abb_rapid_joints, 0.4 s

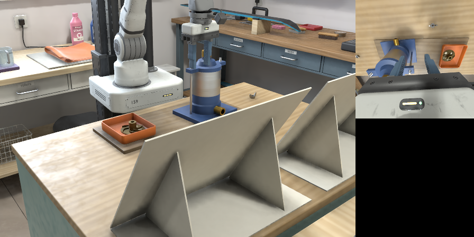R joints 1 19 91 0 70 -11, 584 -9 221, -1 0 -100, 17 -99 -1, 49. Torso joints 483. Camera 1540 -668 532, -79 48 -39, 52 85 0
MoveAbsJ [1.1,19.3,91.2,0.3,70.3,-10.9], vmax, fine, tool0;
g_MoveTo 48.8;
Set_torso [483.0];

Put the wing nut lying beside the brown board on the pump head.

MoveAbsJ [5.9,29.0,87.3,0.1,63.9,-15.2], vmax, fine, tool0;
